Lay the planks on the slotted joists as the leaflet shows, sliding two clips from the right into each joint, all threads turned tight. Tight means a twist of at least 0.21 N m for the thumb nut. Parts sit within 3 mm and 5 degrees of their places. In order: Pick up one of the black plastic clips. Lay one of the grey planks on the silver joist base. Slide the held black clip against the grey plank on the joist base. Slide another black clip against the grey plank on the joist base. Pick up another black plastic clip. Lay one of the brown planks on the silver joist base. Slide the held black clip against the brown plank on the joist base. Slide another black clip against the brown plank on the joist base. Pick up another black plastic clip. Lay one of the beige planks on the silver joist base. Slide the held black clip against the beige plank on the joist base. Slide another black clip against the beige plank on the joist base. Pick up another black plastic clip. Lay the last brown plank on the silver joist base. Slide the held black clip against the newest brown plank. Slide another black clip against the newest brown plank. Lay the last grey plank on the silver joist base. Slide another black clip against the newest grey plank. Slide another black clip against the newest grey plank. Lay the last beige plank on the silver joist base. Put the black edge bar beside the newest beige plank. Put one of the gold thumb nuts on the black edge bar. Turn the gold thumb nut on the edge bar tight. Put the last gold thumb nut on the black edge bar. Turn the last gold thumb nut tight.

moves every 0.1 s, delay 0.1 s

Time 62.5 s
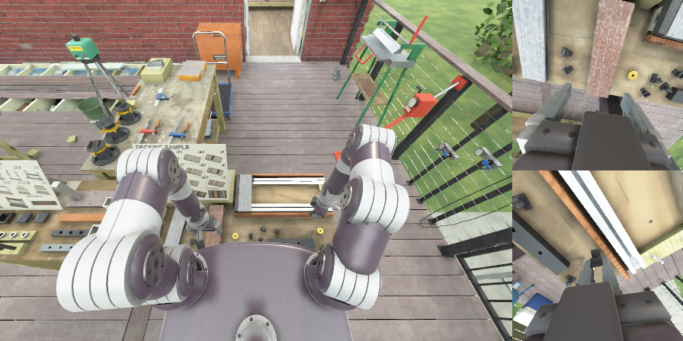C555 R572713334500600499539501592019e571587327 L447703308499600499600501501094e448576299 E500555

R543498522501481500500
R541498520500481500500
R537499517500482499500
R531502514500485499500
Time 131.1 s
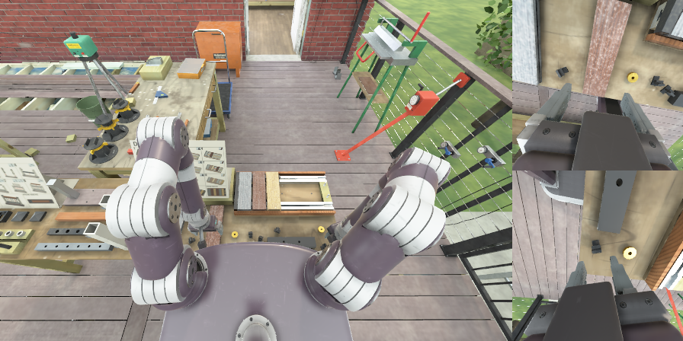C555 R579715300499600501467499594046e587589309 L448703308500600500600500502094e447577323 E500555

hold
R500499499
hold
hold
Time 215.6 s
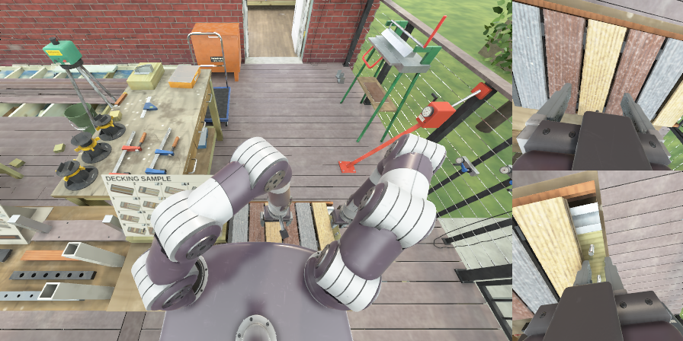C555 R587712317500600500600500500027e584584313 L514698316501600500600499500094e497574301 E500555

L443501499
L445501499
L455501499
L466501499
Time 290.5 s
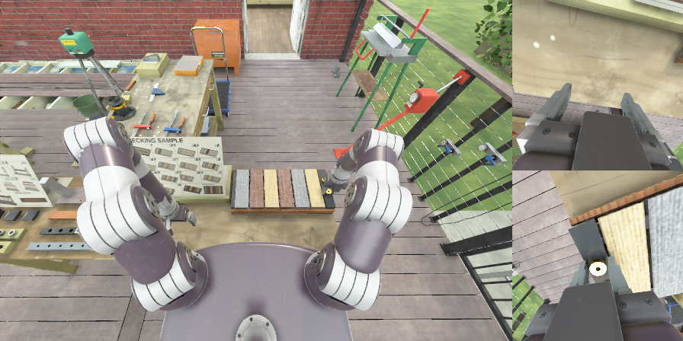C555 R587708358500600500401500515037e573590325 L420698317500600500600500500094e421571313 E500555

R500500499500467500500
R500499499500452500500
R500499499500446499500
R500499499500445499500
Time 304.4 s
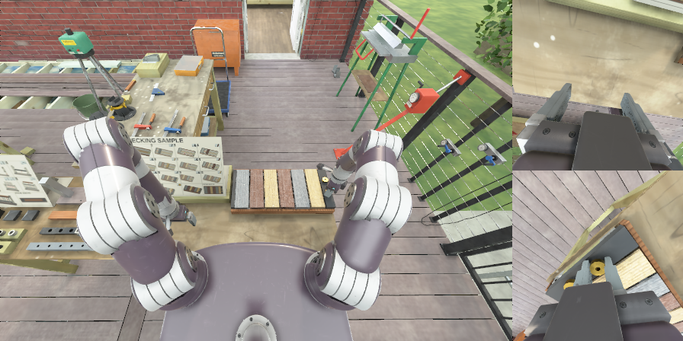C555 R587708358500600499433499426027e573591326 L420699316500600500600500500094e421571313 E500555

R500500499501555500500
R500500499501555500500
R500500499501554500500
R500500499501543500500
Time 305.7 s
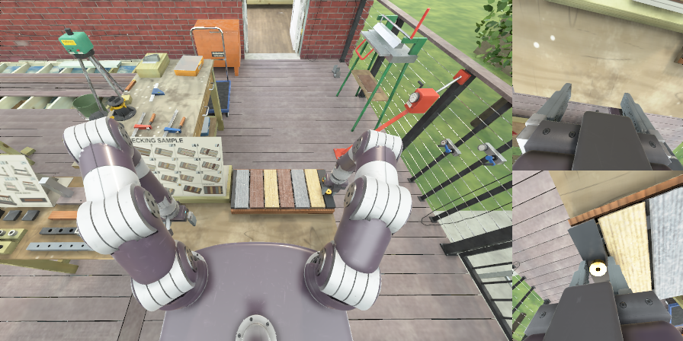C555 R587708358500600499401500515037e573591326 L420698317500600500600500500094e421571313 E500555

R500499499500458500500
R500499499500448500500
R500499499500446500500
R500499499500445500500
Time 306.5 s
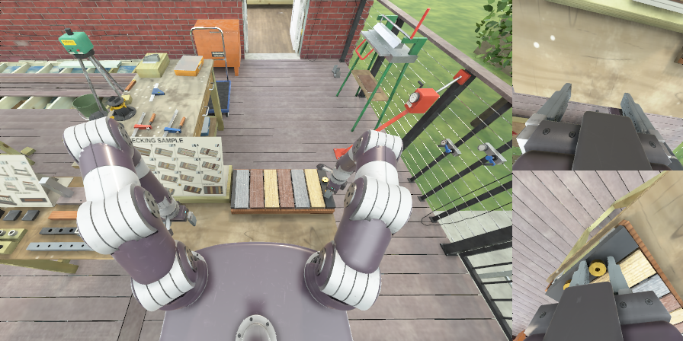C555 R587708358500600500467500406037e573591326 L420699317500600500600500500094e421571313 E500555

R500499499500445500500
R500499499500445500500
R500499500500446500500
R500499499500446500500
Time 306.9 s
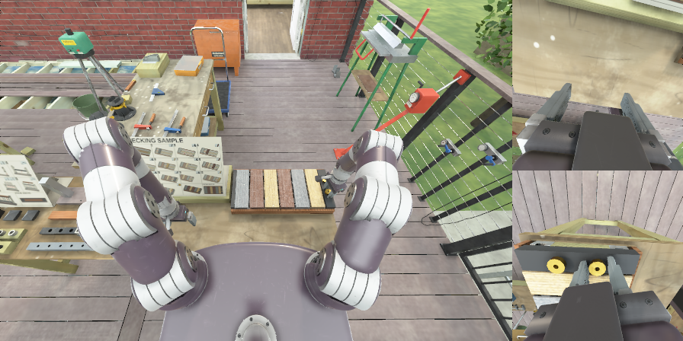C555 R587708358500600500543500410037e573591326 L420699317500600500600500500094e421571313 E500555

R500499499500445499500
R500499499500445499500
R499499499500445500500
R500499499500445500500
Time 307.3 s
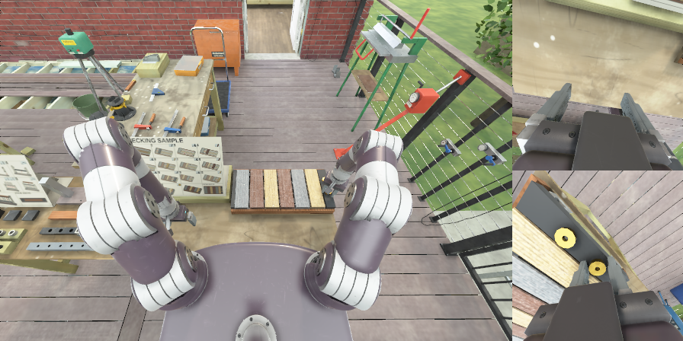C555 R587708358500600500594500467037e573591326 L420699317500600500600500500094e421571313 E500555

R500499499500445499500
R500499499500445499500
R500499499500449500500
R500499499500468500500
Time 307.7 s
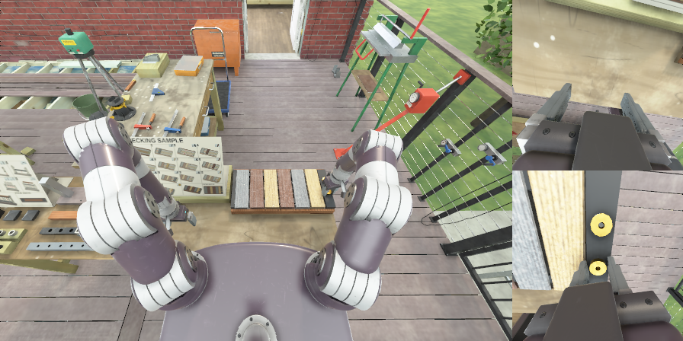C555 R587708358500600500590500543037e573591325 L420699317500600500600500500094e421571313 E500555

R500499499500487500500
hold
R500499499500500500463
hold
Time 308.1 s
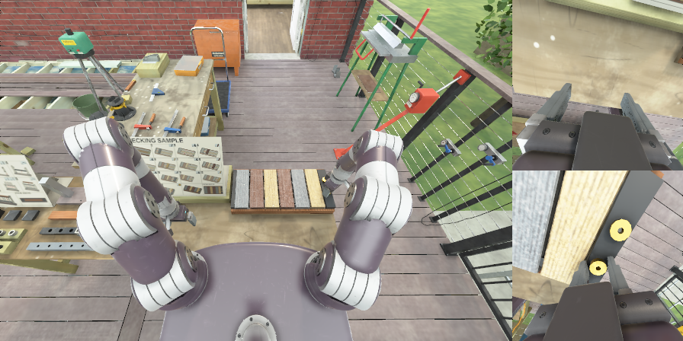C555 R587708358500600500580501560037e573591325 L420699317500600500600500500094e421571313 E500555

hold
hold
R500500499500504500500
R500500499500522500500
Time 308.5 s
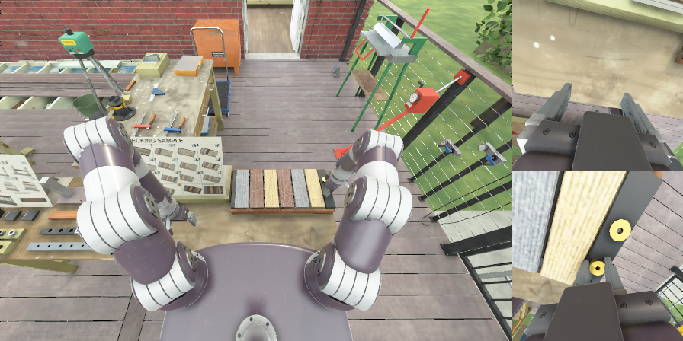C555 R587708358500600500581500559027e573591326 L420698317500600500600500500094e421571313 E500555

R500500499500542500500
R500500499500553500500
R500500499500555500500
R500500499500555500500
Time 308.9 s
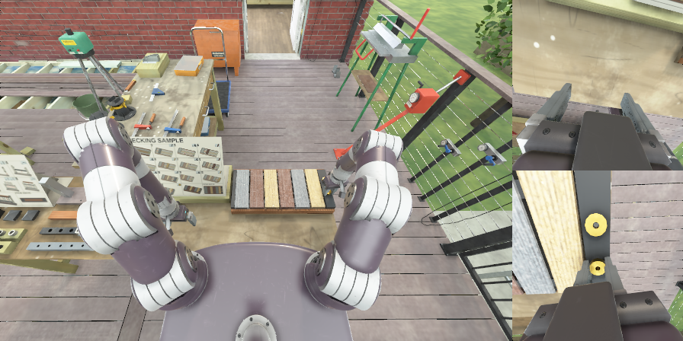C555 R587708358500600500600500495027e573591326 L420699317500600500600500500094e421571313 E500555

R500500499500555500500
R500500499500555501500
R500500499501555501500
R500500499501555501500
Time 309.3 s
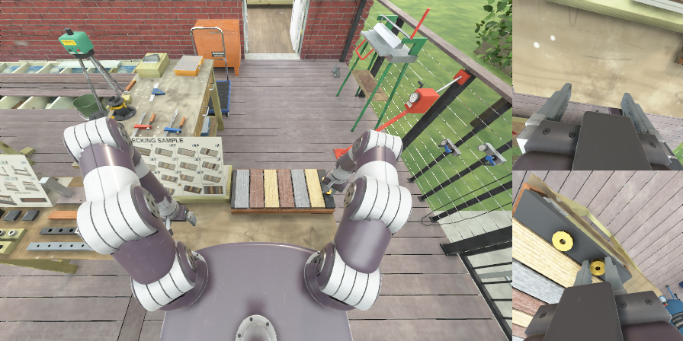C555 R587708358500600499567499426027e573591326 L420699317500600500600500500094e421571313 E500555

R500500499501556501500
R500500499501556501500
R501500499501555501500
R501500499501555500500
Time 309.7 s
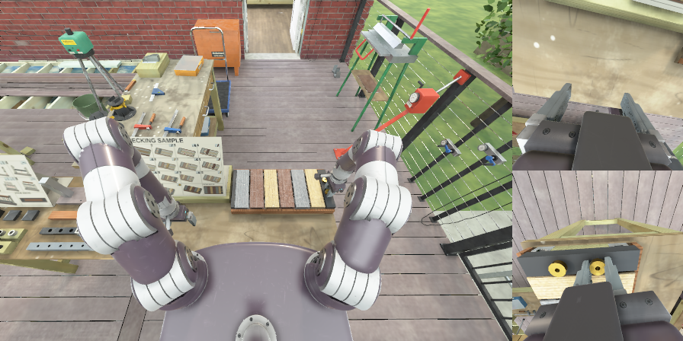C555 R587708358500600499494499400027e573591326 L420699316500600500600500500094e421571313 E500555

R501500499501555500500
R501500498501555500500
R501500498501552500500
R501500498501534500500
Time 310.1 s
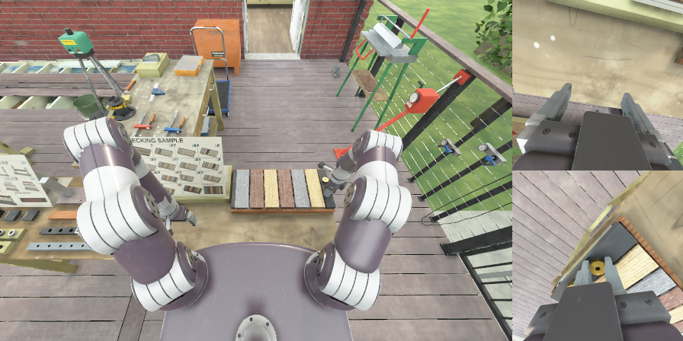C555 R587708358500600500426499432027e573591325 L420699316500600500600500500094e421571312 E500555

hold
hold
R500500498
R500500498500502500500
R500500498500507500500
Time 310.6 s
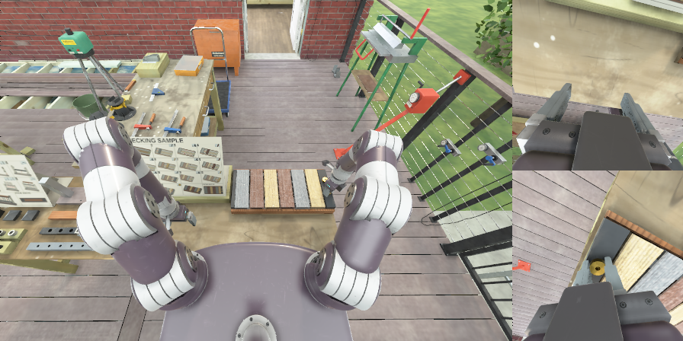C555 R587708358500600500419500441027e573591325 L420699316500600500600500500094e421571313 E500555

R500500498500511500500
R500500498500509500500
hold
hold
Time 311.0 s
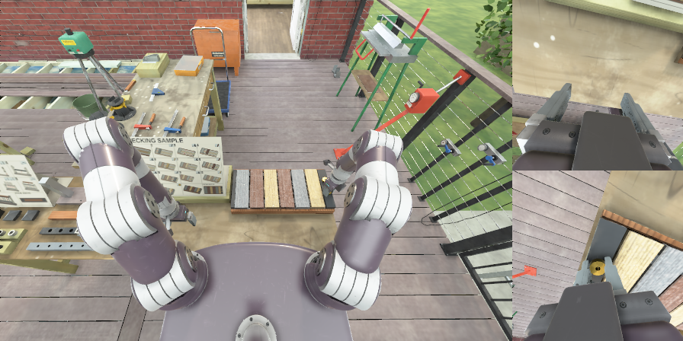C555 R587708358500600500414500448027e573591326 L420699316500600500600500500094e421571313 E500555

R500500498500502500518
hold
hold
hold
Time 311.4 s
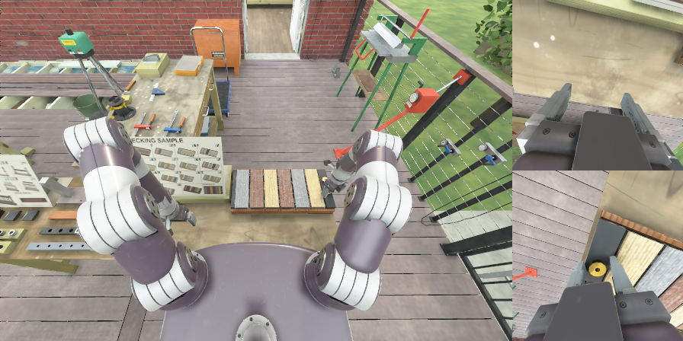C555 R587709358500600500414500450045e573591326 L420698317500600500600500500094e421571313 E500555

hold
hold
R501488498
R502477494
R506472482
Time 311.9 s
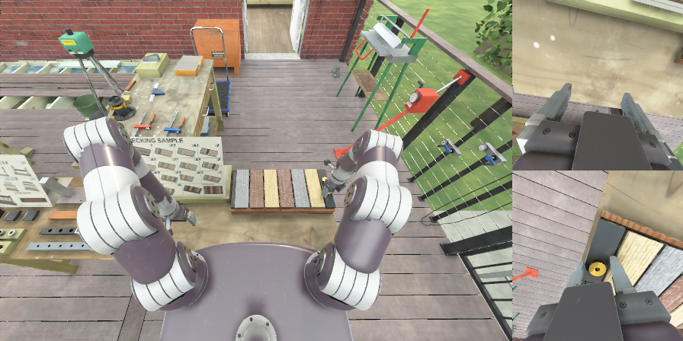C555 R587706358500600500413500450045e573587324 L420699316500600500600500500094e421571312 E500555

R510474468
R514478457
R515482453499500500500
R513487459
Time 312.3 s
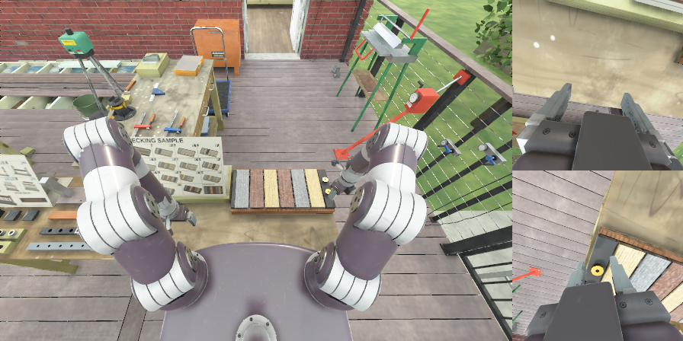C555 R591696345500600501413500450045e576576314 L420699317500600500600500500094e421571313 E500555

R510491470
R505496483
hold
hold
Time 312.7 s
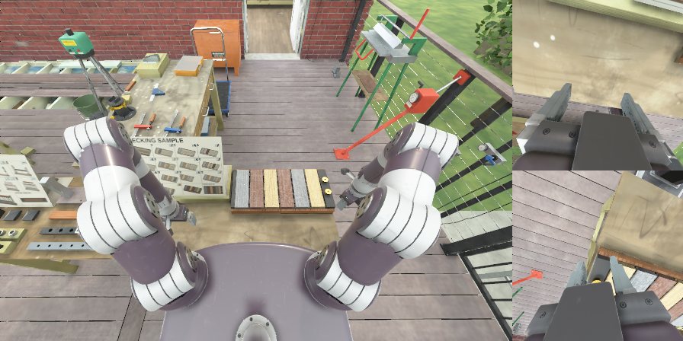C555 R595693335500600500413500450045e578572310 L420698317500600500600500500094e421571313 E500555

R500499499
hold
hold
hold
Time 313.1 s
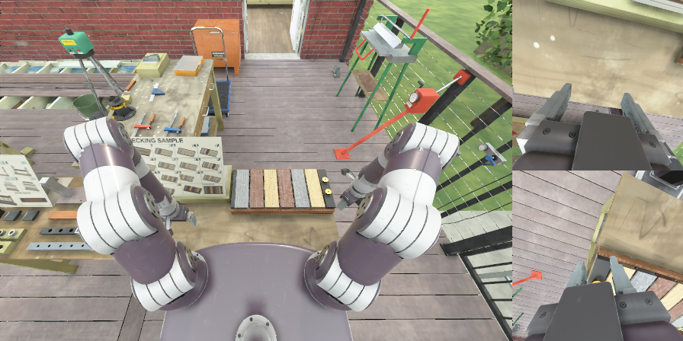C555 R595693335500600500413500450045e578572310 L420698317500600500600500500094e421571313 E500555

hold
hold
hold
hold
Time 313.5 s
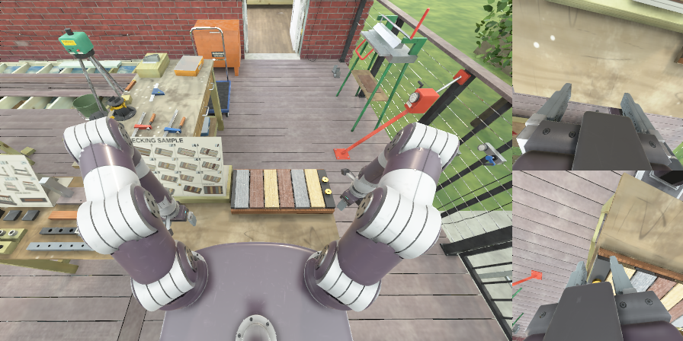C555 R595693335500600500413500450045e578572310 L420699317500600500600500500094e421571313 E500555

hold
hold
hold
hold
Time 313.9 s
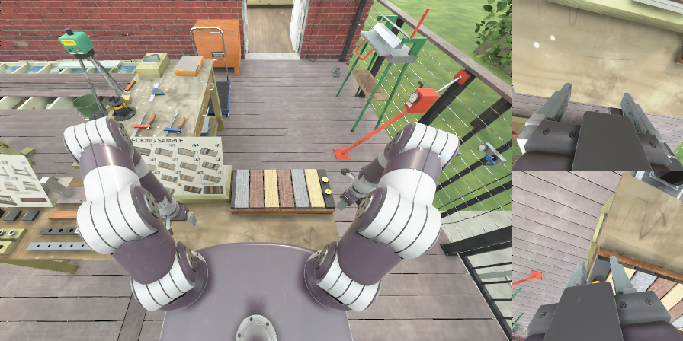C555 R595693335500600500413500450045e578572310 L420698317500600500600500500094e421571313 E500555

done
